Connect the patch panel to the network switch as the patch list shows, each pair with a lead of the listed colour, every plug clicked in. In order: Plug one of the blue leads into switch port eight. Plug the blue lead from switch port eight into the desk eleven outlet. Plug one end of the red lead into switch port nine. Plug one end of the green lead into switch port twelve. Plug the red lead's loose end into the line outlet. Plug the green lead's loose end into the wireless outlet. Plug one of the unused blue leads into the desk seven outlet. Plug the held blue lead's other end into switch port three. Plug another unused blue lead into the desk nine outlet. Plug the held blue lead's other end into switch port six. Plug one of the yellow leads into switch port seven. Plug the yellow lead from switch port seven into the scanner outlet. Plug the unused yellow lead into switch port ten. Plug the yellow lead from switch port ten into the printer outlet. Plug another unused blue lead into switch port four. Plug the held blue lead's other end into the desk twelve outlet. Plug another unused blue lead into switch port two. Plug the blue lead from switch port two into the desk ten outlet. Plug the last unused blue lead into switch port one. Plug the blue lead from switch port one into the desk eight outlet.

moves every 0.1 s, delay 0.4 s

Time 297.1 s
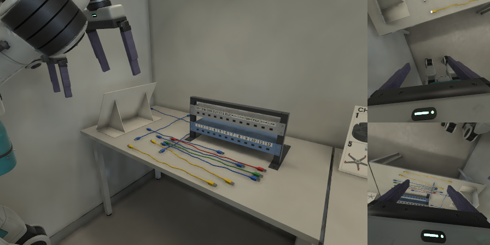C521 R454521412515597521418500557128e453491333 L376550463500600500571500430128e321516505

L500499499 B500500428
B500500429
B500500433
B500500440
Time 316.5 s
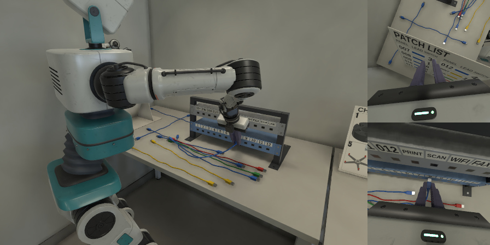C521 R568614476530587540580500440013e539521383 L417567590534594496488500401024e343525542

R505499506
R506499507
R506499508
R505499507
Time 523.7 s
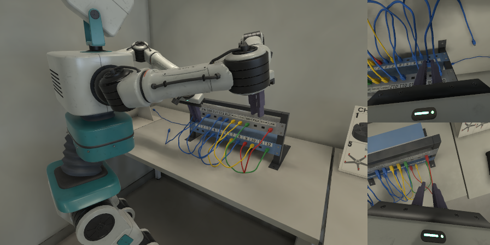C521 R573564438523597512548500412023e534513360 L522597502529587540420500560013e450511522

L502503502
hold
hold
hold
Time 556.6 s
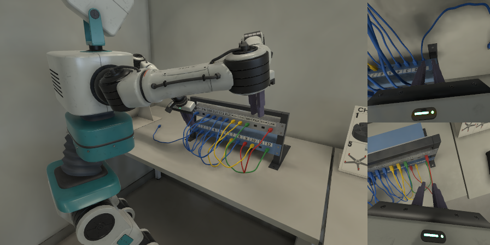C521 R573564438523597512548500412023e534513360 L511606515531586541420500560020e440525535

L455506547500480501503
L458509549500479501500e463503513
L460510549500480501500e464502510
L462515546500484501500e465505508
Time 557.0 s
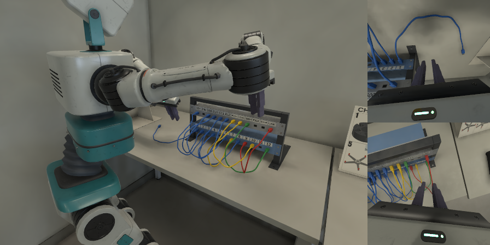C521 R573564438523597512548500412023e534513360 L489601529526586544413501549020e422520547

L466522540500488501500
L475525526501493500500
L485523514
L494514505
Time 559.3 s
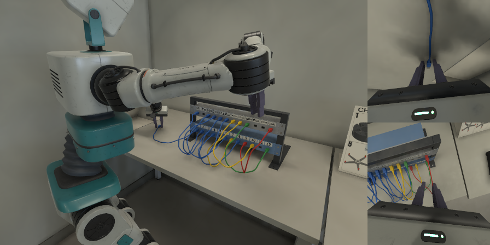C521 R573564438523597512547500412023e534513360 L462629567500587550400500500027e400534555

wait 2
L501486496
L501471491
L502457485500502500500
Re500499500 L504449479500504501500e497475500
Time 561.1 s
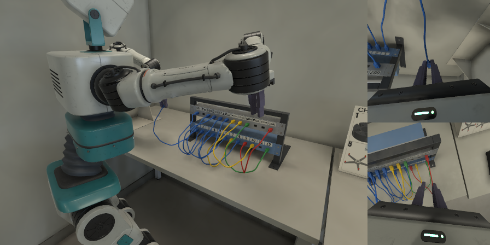C521 R573564438523597512547500412023e534513360 L477582528515586548405499531013e416510548

L552501467499510499500
L554508477499509499500
L547521497500507499500
L537531515500504498500
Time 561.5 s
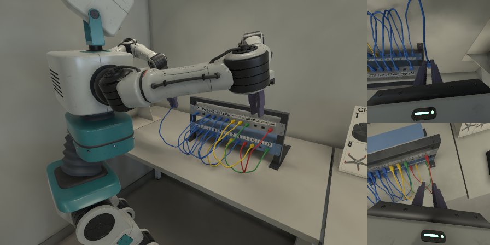C521 R573564438523597512547500412023e534513360 L494576506524586545412499548013e434506536

L526527522500502498500
L517517521
L509508514
L503503506
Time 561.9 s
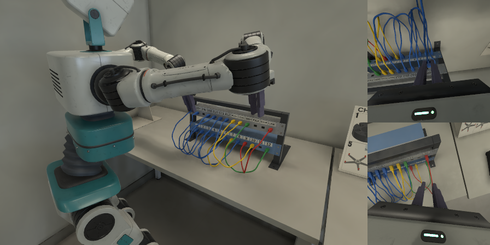C521 R573564438523597512547500412023e534513360 L515580496528587541419499558013e447511525

hold
hold
hold
hold
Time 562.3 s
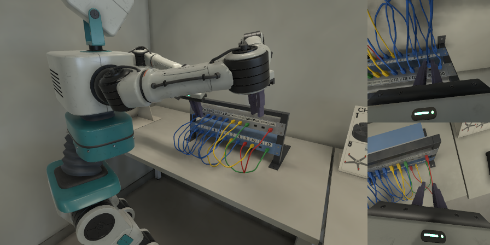C521 R573564438523597512548500412023e534513360 L524588504530587540420500560013e448516526

hold
hold
L501500502
L502500503
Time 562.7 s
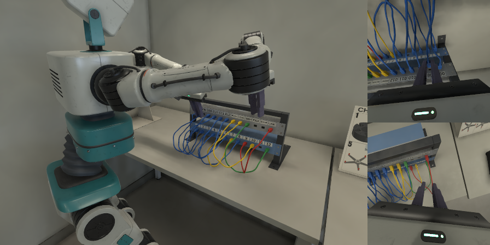C521 R573564438523597512547500412023e534513360 L524589504530586540420500560013e448517526

L502500504
L503500504
L503500504
L503500504
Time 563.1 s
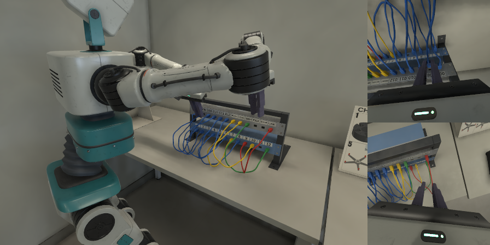C521 R573564438523597512547500412023e534513360 L524589505530586540420500560013e448517526

L504500505
L504499505
L505500506
L505500506
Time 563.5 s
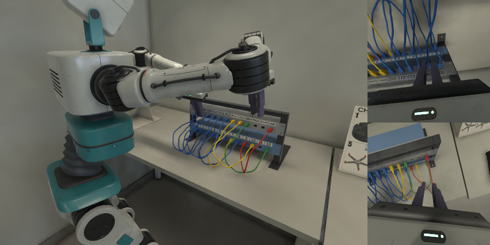C521 R573564438523597512547500412023e534513360 L525589506530587540420500560013e448517526

L505500507
L506500508
L507500508
L506500508
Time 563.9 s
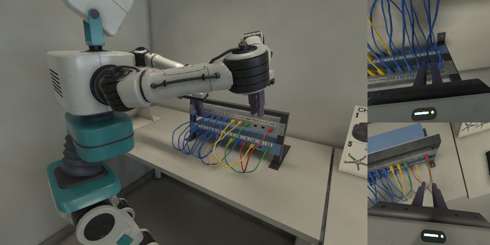C521 R573564438523597512547500412023e534513360 L526589508529587540420500560013e448517526

L506500508
L507500509
L508500510
L501501501500500500500
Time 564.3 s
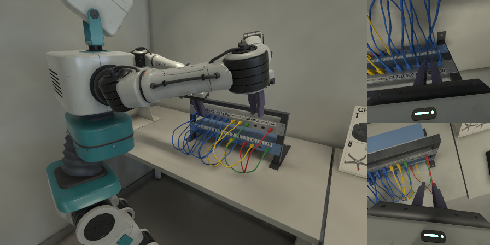C521 R573564438523597512548500412023e534513360 L527589509529587540420500560013e448517526

L501501501501500499500
hold
hold
hold
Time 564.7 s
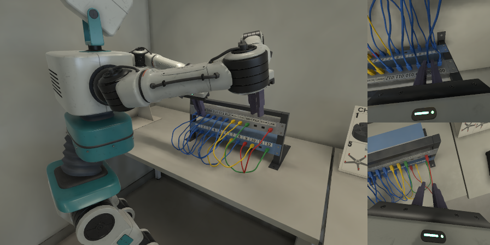C521 R573564438523597512547500412023e534513360 L527589509528588539420499560013e448518526

hold
L502500502500500499500
L501500501
L501500500501500499514
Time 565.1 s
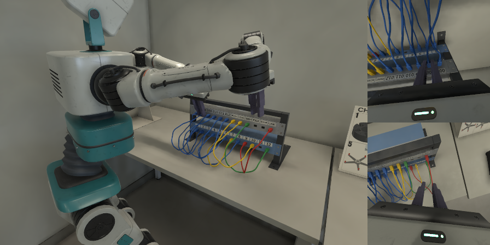C521 R573564438523597512547500412023e534513360 L527589509529587540420499560013e448517526

L500500500501500499507
hold
hold
hold
hold
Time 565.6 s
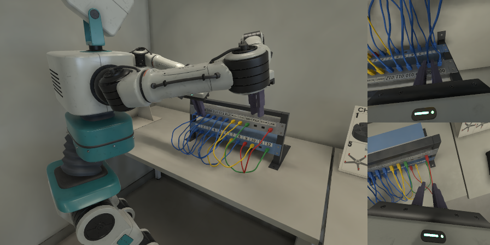C521 R573564438523597512547500412023e534513360 L527589509530587540420499560013e448517526

L500498500
L499489499
L497478495498500501500
L493473482492500505500
L489475470487500510500
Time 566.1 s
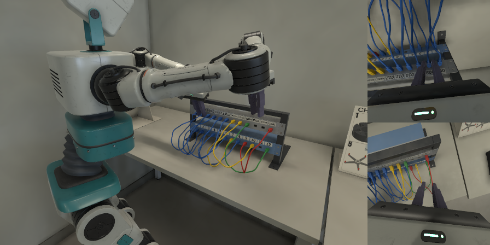C521 R573564438523597512547500412023e534513360 L527589509530586540420500560020e448517526

L491483462483500514500
L494491459481500515500
L496495465484500512500
L497496474489500507500
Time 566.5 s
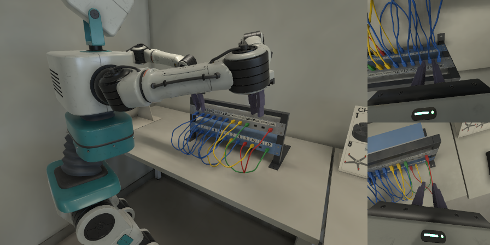C521 R573564438523597512547500412023e534513360 L525579503526591533420501560020e447514526

L499498486495500503500
L500500495
hold
hold
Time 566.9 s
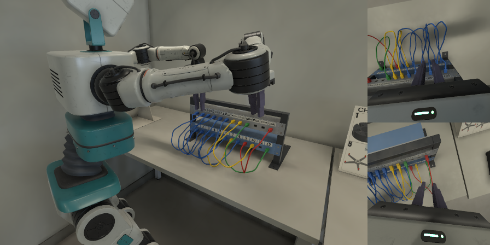C521 R573564438523597512547500412023e534513360 L522575488507599510420500560020e452514519

hold
L500500501500500500540
L500500500500500500540
L500500500500500500540
L500500499500500500540
L500500500500500500540
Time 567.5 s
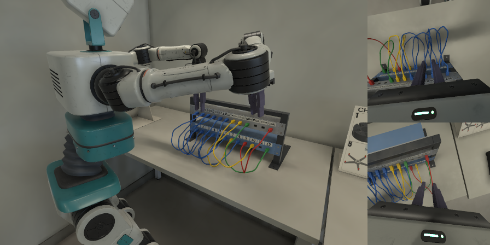C521 R573564438523597512548500412023e534513360 L522575485505600507420500560020e453514518

L500500500500500500540
L500500500500500500530
hold
hold
hold
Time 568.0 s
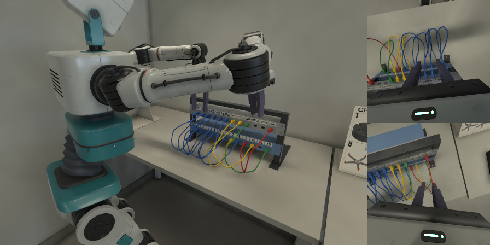C521 R573564438523597512547500412023e534513360 L522575485505600507420500560060e453514518

hold
hold
hold
hold
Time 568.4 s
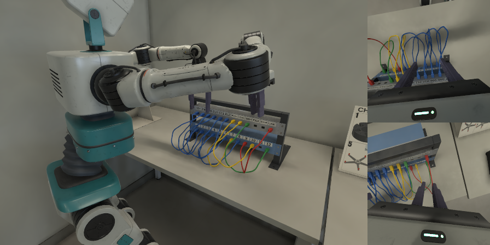C521 R573564438523597512547500412023e534513360 L522575485505600507420500560088e453514518

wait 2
R505507507502492496503 L500500500500500500460
R511515515505484492500 L500500500500500500460
R513520518508479490500 L500500500500500500460
R512521519510476489500
R512525519509480491497 L500500500500500500460
R512530518507486494500 L502500500501500500466
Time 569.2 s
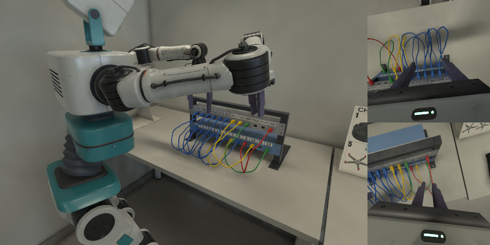C521 R574565439525596515552500414023e534513359 L522575485505600507420500560090e453514518

R511535517504492497500 L512500500504500497500
R510537514 L523500498508500494500
R508538511 L530500498513500491500
R508539507e504510511 L533500500516500488500
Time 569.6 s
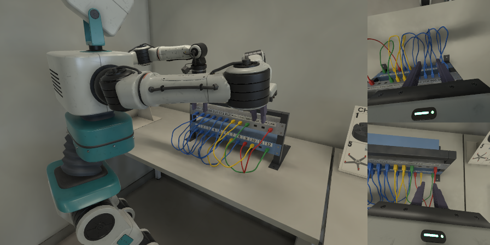C521 R580575448530589535576500435026e533520354 L522575485506600507420500560050e453514518

R510538503e503508511 L532503503516500487500
R515533499 L530507507515500488500
R519522495 L523511511510500492500
R520512492 L516513512506500495500
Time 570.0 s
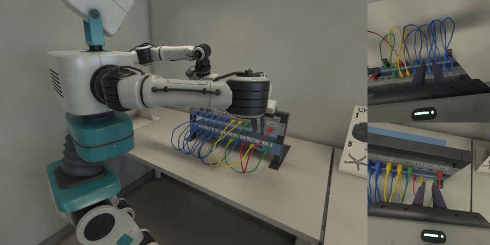C521 R584591454530587540580500441022e535526358 L530575484513597519420499560022e457513510

R513505494 L508510509
R505502497
hold
R501500500
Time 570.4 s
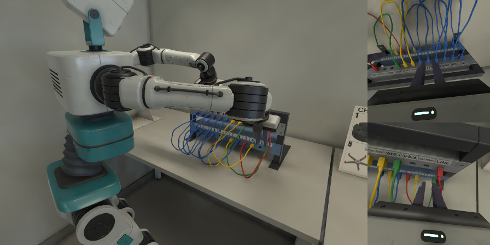C521 R590605454530587540580500441021e536530362 L543578487528588538420500560022e460514501

hold
hold
hold
hold
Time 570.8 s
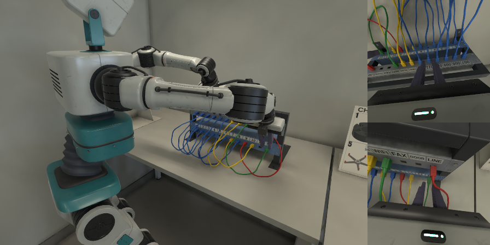C521 R594606452530587540580500440021e536531362 L545580489530587540420500560022e461515501

R504507505 L503505503
R507514509 L505510506
R507518509 L506514507
R505517506 L506514507
R502510503 L504514505
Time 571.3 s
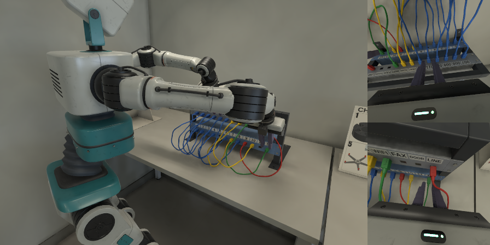C521 R594606452530587540580500440021e536531362 L545580489530587540420500560022e461515501

R500504501 L503513504
L501508502
hold
hold
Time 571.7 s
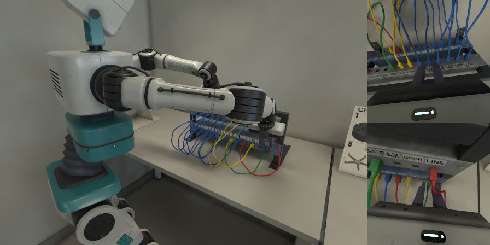C521 R596613456530587540580500440021e538534368 L547585492530587540420500560022e461519501

R500500500500500500478 L500500500500500500478
hold
hold
hold
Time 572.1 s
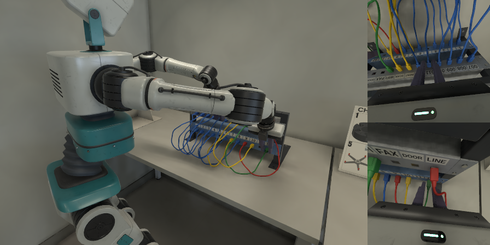C521 R596614456530587540580500440021e538534368 L548589493530587540420500560022e462521501

hold
hold
hold
hold
R501500501 L501500501
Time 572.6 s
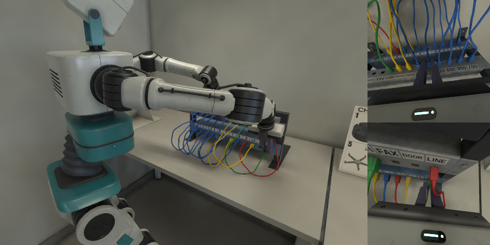C521 R596614456530587540580500440013e538534368 L548589493530587540420500560013e462521501

R502500502 L502500501
R502500503 L502500502
R503500504 L503500503
hold
L503500504
R504500504
hold
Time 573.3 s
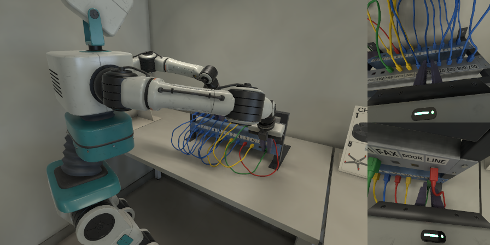C521 R596614456530587540580500440013e538534368 L548589493529587540420500560013e462521500

hold
L504500504
R504500505 L505500505
L506500507
R505501506 L506500508
L507500509e500505502
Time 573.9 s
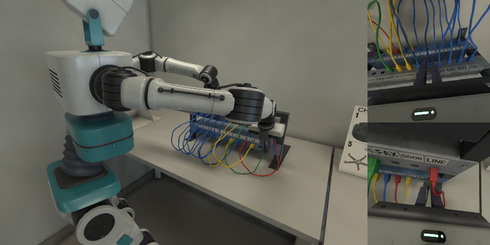C521 R596614456529587539580500440013e538534369 L548589493529587539420500560013e462521500

R505501507 L508500510e499507503
R506501507 L509500511
L509500512
R506501508
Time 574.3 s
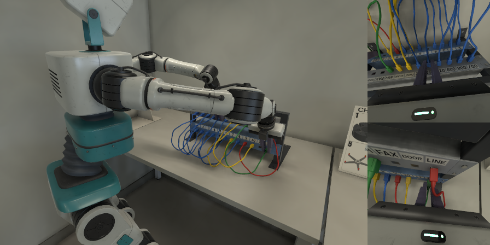C521 R596614456529587539580500440013e538534369 L548589493528588539420499560013e462521500

hold
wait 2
R507501509 L508501510
R508501510 L506501508
L505501506
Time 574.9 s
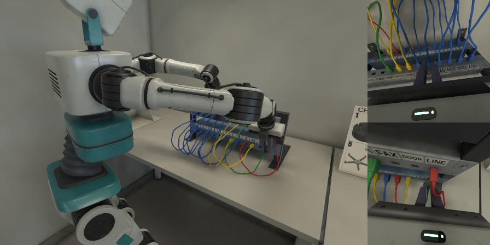C521 R596614456529587539580500440013e538534370 L548589493528588538420499560013e462523500

R509501511 L503500504
L502500502
L501500501
R509500511
hold
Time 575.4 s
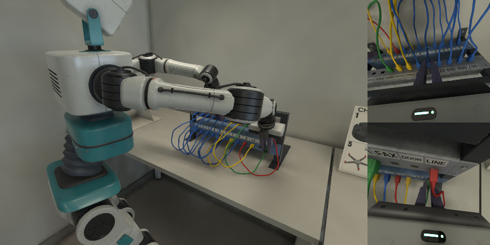C521 R596614456529588538580500440013e538534370 L548589493529587539420500560013e462523500

hold
R506500508 L501500501
R504500505
R502500503
R501500502502500499515 L501500501501500500514
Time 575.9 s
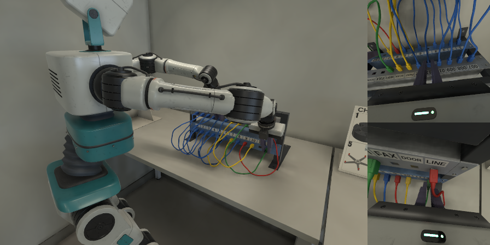C521 R596614456528588538580500440013e538534370 L548589493530587540420500560013e462523501

R501500502501500499508 L501500501501500500507
hold
L501500501500500499500
L500501500
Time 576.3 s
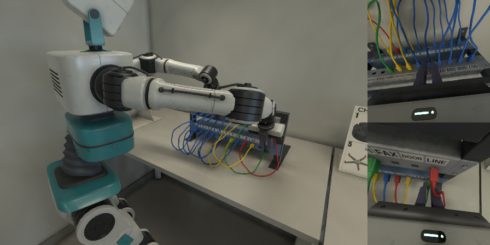C521 R596614456529587539580500440013e538534369 L548589493530587540420500560013e462523501

hold
R499498499 L499499500
R498491498 L498491498
R495484497 L496482495
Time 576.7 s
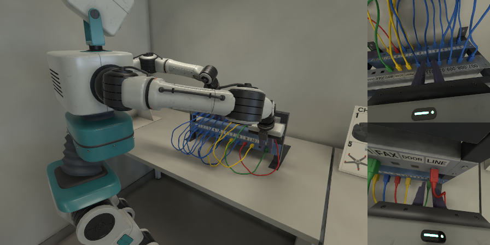C521 R597614456530587540580499440021e538534369 L548589494530587540420500560020e462523501

R486483499 L490479493
R478483502 L483481493498500502540
R477476502 L475484492492500506540
R481468501 L468486490487500510540
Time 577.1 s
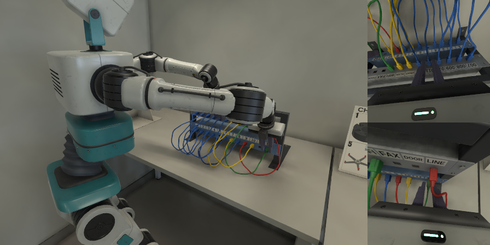C521 R596611455530587540580500440021e538534367 L548586493530587540420500560020e461522502

R488462498 L464490489483500513540
R494459495 L463494489481500515540
R496459494 L467497491484500513533
R499460495e497485494 L473498493489500509500
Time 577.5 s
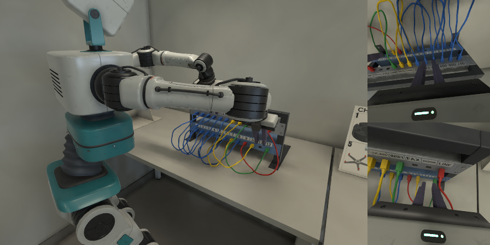C521 R587602456531586540580499440021e537530362 L539578489525591533420501560024e459516507

R510469492 L484498496
R521481491
R522500497 L500500499499500501500
R517512503
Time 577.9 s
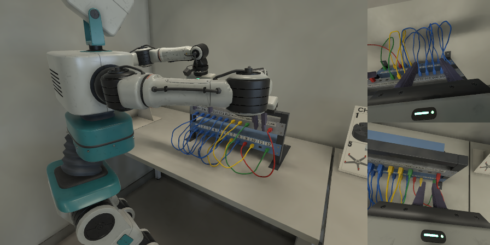C521 R584583454530586540580499440021e535524358 L524575485508599510420500560086e455516516

R509511503500500500500 L500501500
hold
R501500500
hold
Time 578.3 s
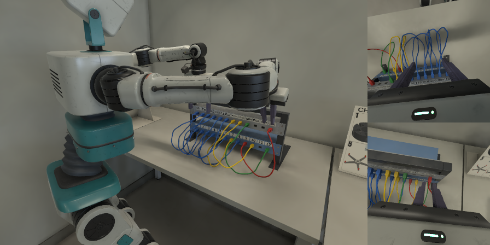C521 R592578452530587540580500440021e535521359 L521574484505600507420500560090e453516518

hold
R502505503
R504510506
R505513507
